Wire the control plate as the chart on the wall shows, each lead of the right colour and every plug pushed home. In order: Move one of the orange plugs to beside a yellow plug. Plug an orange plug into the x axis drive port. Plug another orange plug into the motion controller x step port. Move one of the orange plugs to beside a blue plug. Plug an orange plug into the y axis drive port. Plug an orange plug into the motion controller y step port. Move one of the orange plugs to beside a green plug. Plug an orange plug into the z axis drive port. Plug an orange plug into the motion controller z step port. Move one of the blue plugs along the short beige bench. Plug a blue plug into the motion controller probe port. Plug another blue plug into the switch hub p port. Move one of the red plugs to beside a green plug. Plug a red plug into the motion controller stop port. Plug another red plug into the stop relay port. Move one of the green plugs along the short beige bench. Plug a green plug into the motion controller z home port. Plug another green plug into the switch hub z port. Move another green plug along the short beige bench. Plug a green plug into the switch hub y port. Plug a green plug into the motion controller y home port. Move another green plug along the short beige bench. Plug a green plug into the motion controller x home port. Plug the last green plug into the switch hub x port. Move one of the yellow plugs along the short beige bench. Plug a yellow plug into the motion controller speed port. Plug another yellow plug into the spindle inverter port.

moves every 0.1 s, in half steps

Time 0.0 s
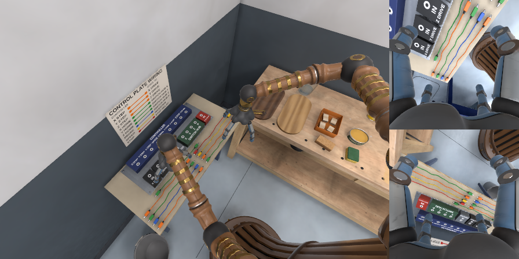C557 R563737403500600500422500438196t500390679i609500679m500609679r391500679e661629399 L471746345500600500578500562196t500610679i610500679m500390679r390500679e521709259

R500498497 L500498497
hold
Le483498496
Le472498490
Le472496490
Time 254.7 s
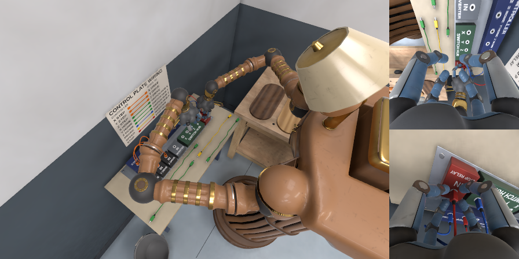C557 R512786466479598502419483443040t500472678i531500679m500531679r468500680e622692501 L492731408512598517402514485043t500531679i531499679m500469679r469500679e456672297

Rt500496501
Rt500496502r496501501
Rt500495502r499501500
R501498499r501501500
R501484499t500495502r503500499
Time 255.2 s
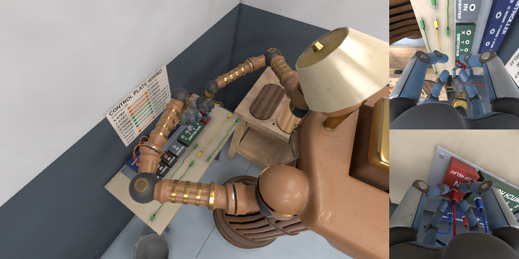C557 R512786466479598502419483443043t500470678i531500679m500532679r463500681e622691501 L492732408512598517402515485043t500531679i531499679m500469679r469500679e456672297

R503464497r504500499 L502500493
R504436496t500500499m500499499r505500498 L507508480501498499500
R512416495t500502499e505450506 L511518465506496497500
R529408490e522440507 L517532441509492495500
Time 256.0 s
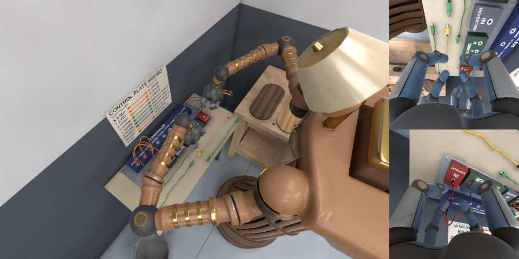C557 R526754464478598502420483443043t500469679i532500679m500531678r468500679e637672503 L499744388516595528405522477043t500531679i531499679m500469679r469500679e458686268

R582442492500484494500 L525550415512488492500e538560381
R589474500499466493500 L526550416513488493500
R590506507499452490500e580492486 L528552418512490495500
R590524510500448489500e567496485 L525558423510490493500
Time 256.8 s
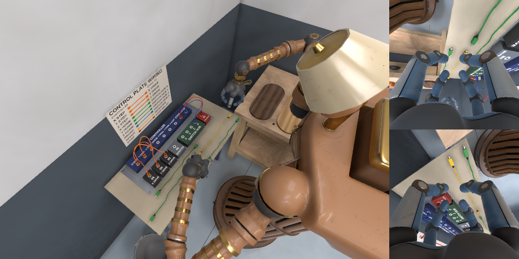C557 R564755466492600496470493405043t500469679i532500679m500531678r468500679e669666495 L508772357518587546412535468043t500531679i531499679m500469679r469500679e486713221

R583536508506446492500 L507572480501498499500
R576554509506452492500 L503552489
R566568507507458493500e529512487 L502530493
R545580505506470495500 L500514497
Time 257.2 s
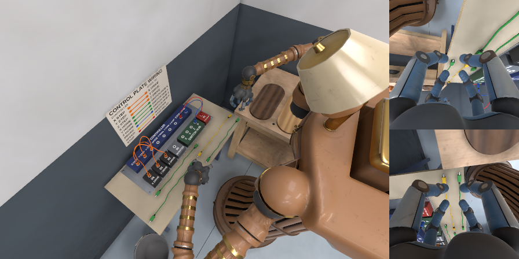C557 R581767468498600498508498400043t500469679i532500679m500531678r468500679e680668491 L509784354518586547412536468043t500531679i531499679m500469679r469500679e492719217

R528586501503482497500
R517586501501492499500
R509576498503496500500 L501498499
R503554497
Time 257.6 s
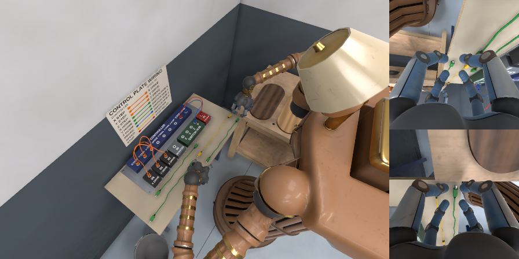C557 R585786468500600499517499401043t500469679i532500679m500531678r468500679e681679490 L509784355518587547412536468043t500531679i531499679m500469679r469500679e492719218

R501530499
R501512499
hold
R500498497
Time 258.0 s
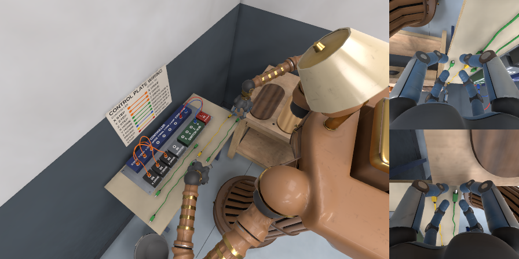C557 R585790468500600500517500401043t500469679i532500679m500531678r468500679e680682490 L509784354518587547412535468043t500531679i531499679m500469679r469500679e492719218

hold
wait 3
L500500500
hold
hold
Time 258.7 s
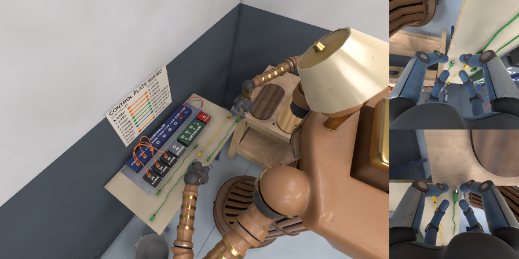C557 R585790468500600500517500401043t500469679i532500679m500531678r468500679e680682490 L509784355518587547412536468043t500531679i531499679m500469679r469500679e492719218

R500500497500502500500
R495502486500504500500
R488506473500508500500
R484516468501510499500
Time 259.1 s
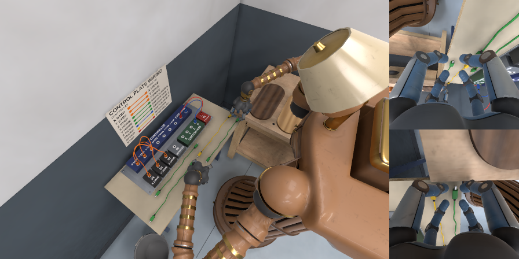C557 R583791465500600500512500401043t500469679i532500679m500531678r468500679e678684491 L509784355518587547412535468043t500531679i531499679m500469679r469500679e492719218

R486524470501508499500
R491528478500504500500
R499530490
R501524499
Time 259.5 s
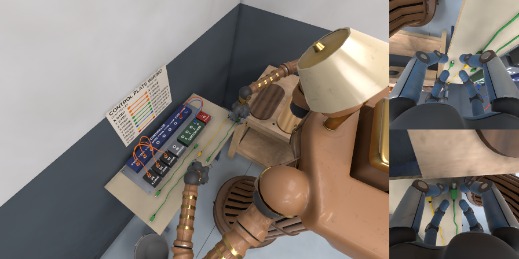C557 R581798461500600500510500400043t500469679i532500679m500531678r468500679e674691492 L509784355518587547412536468043t500531679i531499679m500469679r469500679e492719218

R501514499
R501506499
hold
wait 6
Rt500505500i495500500m500496500r505500500
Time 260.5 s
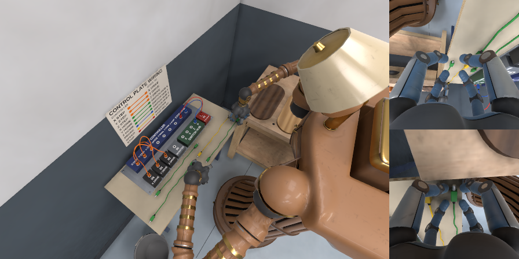C557 R581799462500600500510500400043t500469679i532500679m500531678r468500679e674693492 L509784355518587547412536468043t500531679i531499679m500469679r469500679e492719218

hold
Rt500505500i494500500m500496500r505500500
Rt500505500i494500500m500496500r506500500
Rt500505500i494500500m500496500r505500500
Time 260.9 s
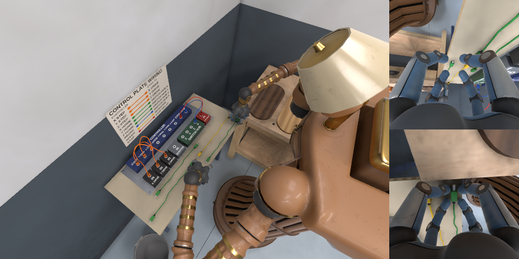C557 R581799462500600500510500400032t500475679i526500679m500527679r474500679e674692492 L509784355518587547412536468043t500531679i531499679m500469679r469500679e492719218

Rt500505500i494500500m500496500r506500500
Rt500501499i499500499m500495500r506500499
R501500499t500502499i497500499m500499500r502500499
Rt500513493i481500490m500483491r517500490
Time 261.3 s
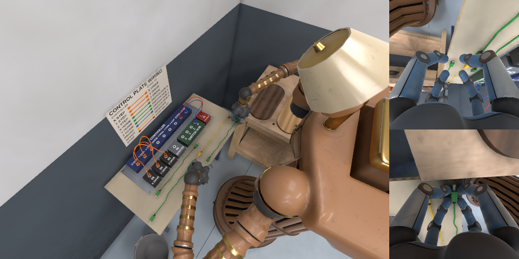C557 R581799462500600500510500400027t500477679i524500680m500524679r478500680e674692492 L509784355518587547412536468043t500531679i531499679m500469679r469500679e492719218

Rt500525485i465499477m499468478r532500478
Rt500531479i456498466m499458467r542501468
Rt500527481i460493469m496463471r535506473
Ri463488471m495466474r530511477
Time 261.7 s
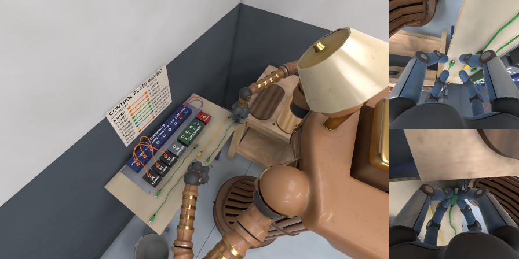C557 R582799462500600500510500400012t500484676i515509675m503516674r488492673e674692492 L509784355518587547412536468043t500531679i531499679m500469679r469500679e492719218

Ri465486472r529514478
Ri465484472r529515478
Ri464483472r530516478
Ri464482471r530518477
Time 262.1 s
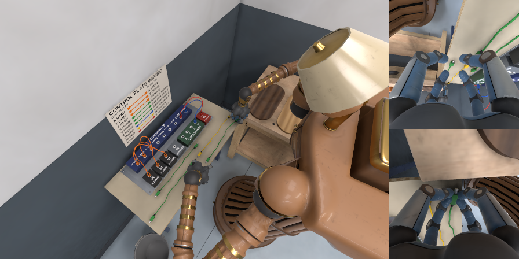C557 R581799462500600500510500400013t500484676i515509675m502516674r488492673e674692492 L509784355518587547412536468043t500531679i531499679m500469679r469500679e492719218

R501492499i464481471r530519477
R500480497t501525482i464480471r530520477
R496460496t501525482i464478470r530521477
R490436495500494500500t501525482i464477470m495466474r529522477
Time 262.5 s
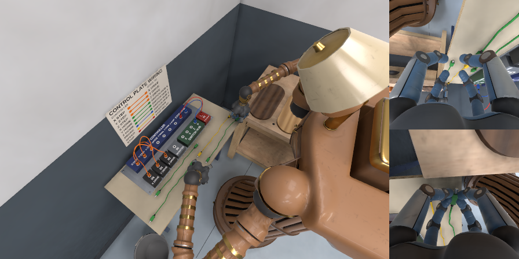C557 R581795461500600500510500400013t500484676i515508675m503516674r488492674e674690492 L509784355518587547412535468043t500531679i531499679m500469679r469500679e492719218

R480420493499488499500t501525482i464476470r529523477
R472412490499482499500t501525482i464475469r529524476
R465408486500480500500t501525482i463474469r529526476
R465406483500480500500
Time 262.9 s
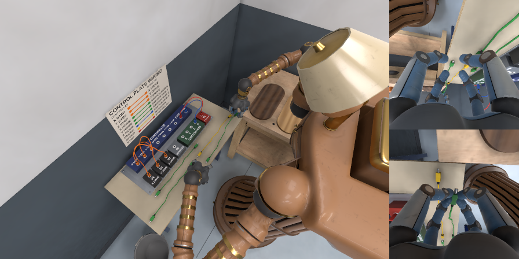C557 R575776460500600500522500402013t500484676i515508675m503516674r488492674e668677496 L509784355518587547412536468043t500531679i531499679m500469679r469500679e492719218

R464406476500480500500t501525482i463472468m494466474r529528476
R464408470499484499500
R462412464497488500500t501525482e449446512
R462414456499490501500t501525482m493466474e440448509
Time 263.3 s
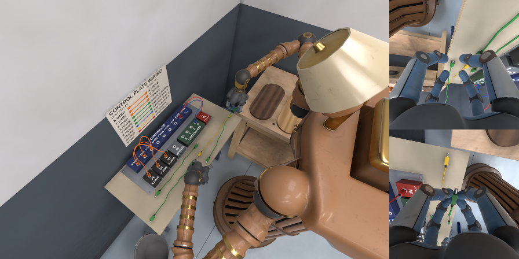C557 R567756454500600500533500406013t500484676i515508675m503517674r488492674e659664499 L509784355518587547412536468043t500531679i531499679m500469679r469500679e492719218

R463418447500492500500t501525482e433452510
R463422442t501526482e426456508
R463426433497502500500t502526481e419460504
R462430426497504500500t502526482e415458502
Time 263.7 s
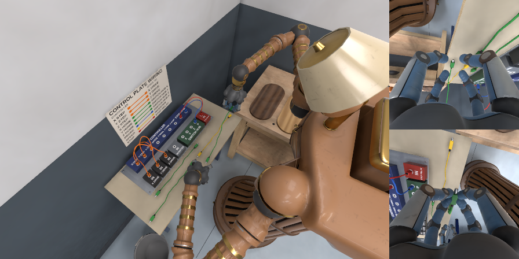C557 R560740443500600501536501407013t500484676i515508675m503517674r488492674e643653500 L509784355518587547412536468043t500531679i531499679m500469679r469500679e492719218

R464436419499508499500t502526482e402454497
R464440414499510499500t502526482m492466474e397452491
R464444408497512500500t502526482e396454484
R465446402497516500500t502526482e391454475
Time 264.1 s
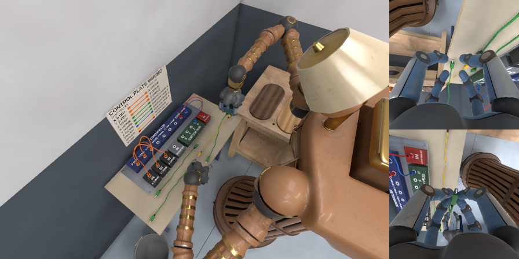C557 R551726426500600501530501405013t500484676i515508675m503517674r488492674e621642498 L509784355518587547412536468043t500531679i531499679m500469679r469500679e492719218

R465450399499518501500t502526482e385460470
R466454401499518501500t502526481e380490469
R468460412497514500500t502526481e392502471
R472468434t502526481m491466474e418502472
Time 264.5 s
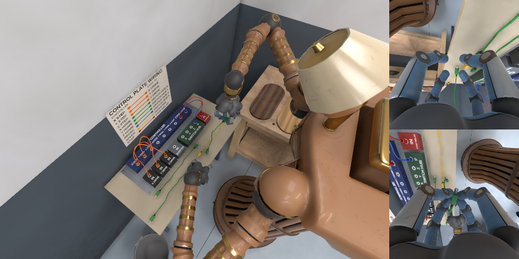C557 R542715402500600501517501401013t500484676i515508675m503517675r488492674e596636491 L509784354518587547412536468043t500531679i531499679m500469679r469500679e492719218

R478476455497502500500t502526481e437518482
R488484473t502526481e458528492
R495492488t502526481e476524498
R500496497t502526481e490516501
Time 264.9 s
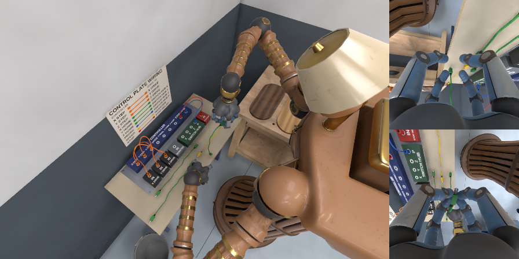C557 R538711395501600500516500401013t500484676i515508675m503517675r488492674e586639488 L509784354518587547412536468043t500531679i531499679m500469679r469500679e492719218

Rt502526481
Rt503526481
Rt503526480m490465473
Rt503526480
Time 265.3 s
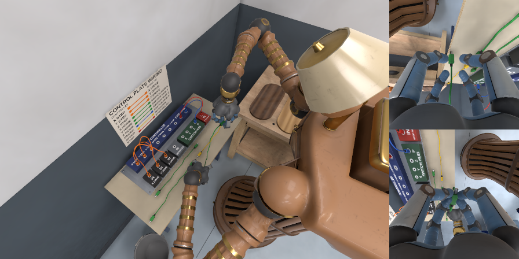C557 R538711395500600500516500401013t500484676i515508675m503517675r488492674e585639488 L509784354518587547412536468043t500531679i531499679m500469679r469500679e492719218

Rt503526480
R504500502t503526480
Rt503526481
Rt503526481
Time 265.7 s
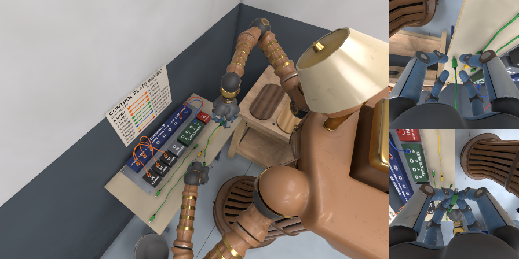C557 R538711395500600500516500401013t500485675i515508675m502517675r488492674e586640488 L509784354518586547412536468043t500531679i531499679m500469679r469500679e492719218

Rt503526481
Rt503526481m489465473
Rt503526481
Rt503527481
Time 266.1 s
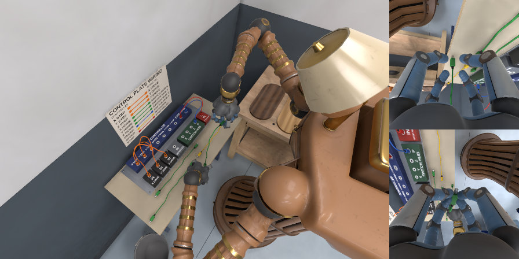C557 R538711395500600500516500401013t500485676i515508675m502517675r488492674e586640488 L509784354518586547412536468043t500531679i531499679m500469679r469500679e492719218

Rt503527481
Rt503527480
Rt503527480
Rt503527480i464472469
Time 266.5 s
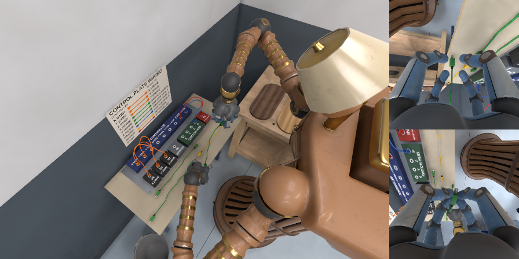C557 R538711395500600500516500401013t500485676i515508675m502517675r488492674e586639488 L509784354518586547412536468043t500531679i531499679m500469679r469500679e492719218

Rt503527480
Rt504527480
Rt504527480
Rt504527480m488465473
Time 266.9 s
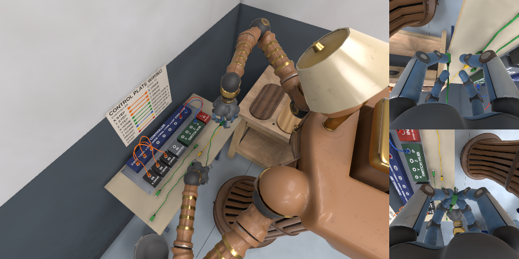C557 R538711395500600500516500401013t500485676i515508675m502517675r488492674e586639488 L509784354518586547412536468043t500531679i531499679m500469679r469500679e492719218

Rt504527479m488465472
Rt504527479
Rt504527479
Rt504527479
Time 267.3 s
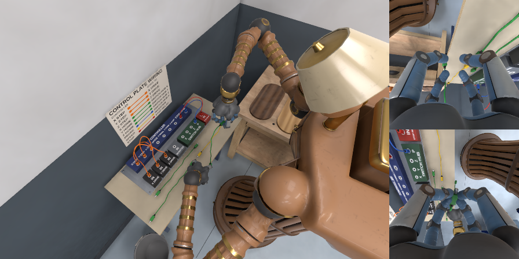C557 R538711395500600500516500401013t500485675i515509675m502517675r488492674e586639488 L509784354518586547412536468043t500531679i531499679m500469679r469500679e492719218

Rt504527480
Rt504527480
Rt504527480
Rt504527480m487465472
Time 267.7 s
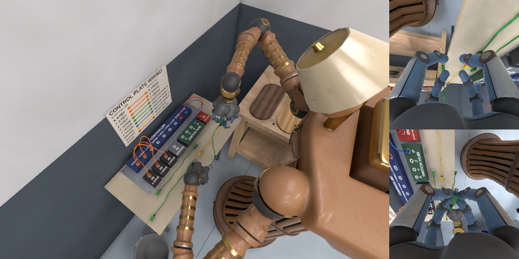C557 R538711395500600500516500401013t500485675i515509675m502517675r488492674e586639488 L509784354518586547412536468043t500531679i531499679m500469679r469500679e492719218

Rt504527480
Rt504527480
Rt504527479r530528475
Rt504527479
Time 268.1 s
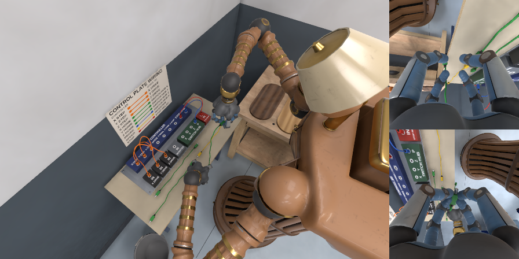C557 R538711395500600500516500401013t500485675i515509675m502517675r488492674e586639488 L509784354518586547412536468043t500531679i531499679m500469679r469500679e492719218

Rt504527479
Rt504527479
Rt504527479m487464471
Rt505527479
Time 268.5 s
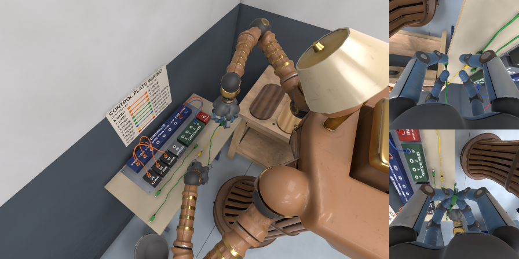C557 R538711395500600500516500401013t500485675i515509675m502517675r488492674e586639488 L509784354518586547412536468043t500531679i531499679m500469679r469500679e492719218

Rt505527479
Rt505527479
Rt505528479
Rt505528479
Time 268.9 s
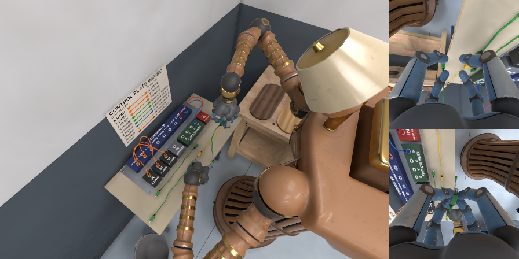C557 R538711395500600500516500401013t500485675i515509675m502517675r488492674e586639488 L509784354518586547412536468043t500531679i531499679m500469679r469500679e492719218

Rt505528479m486464471
Rt505528479
Rt505528479
Rt505528479
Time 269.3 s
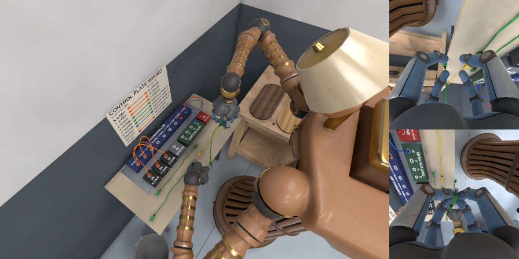C557 R538711395500600500516500401013t500485675i515509675m502517675r488492674e586639488 L509784354518586547412536468043t500531679i531499679m500469679r469500679e492719218

Rt505528479
Rt505528479
Rt505528479
Rt505528478
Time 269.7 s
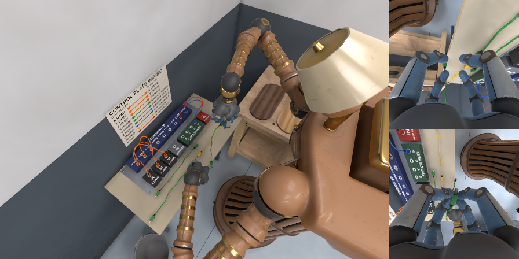C557 R538711395500600500516500401013t500485675i515509675m502517675r488492674e586639488 L509784354518586547412536468043t500531679i531499679m500469679r469500679e492719218

Rt505528478
Rt505528478
Rt505528478m486464470
Rt505528478
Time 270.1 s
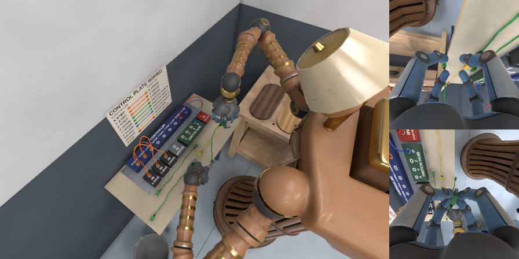C557 R538711395500600500516500401013t500485675i515509675m502517675r488492674e586639488 L509784354518586547412536468043t500531679i531499679m500469679r469500679e492719218

Rt505528478
Rt505528478
Rt505528478
Rt506528478m485464470
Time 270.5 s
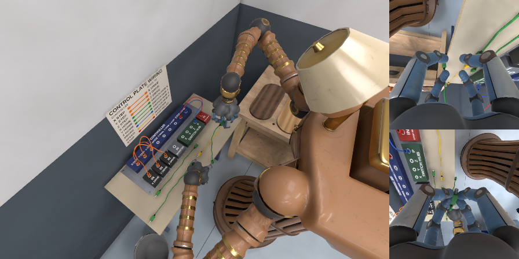C557 R538711395500600500516500401013t500485675i515509675m502517675r488492674e586639488 L509784354518586547412536468043t500531679i531499679m500469679r469500679e492719218

Rt506528478
Rt506528478
Rt506528478
Rt506528478
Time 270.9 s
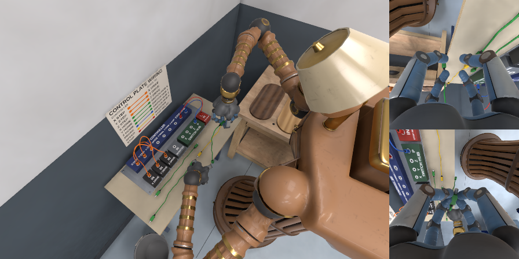C557 R538711395500600500516500401013t500485675i515509675m502517675r487492674e586639488 L509784354518586547412536468043t500531679i531499679m500469679r469500679e492719218

Rt506528478
Rt506528478
Rt506528478
Rt506528478
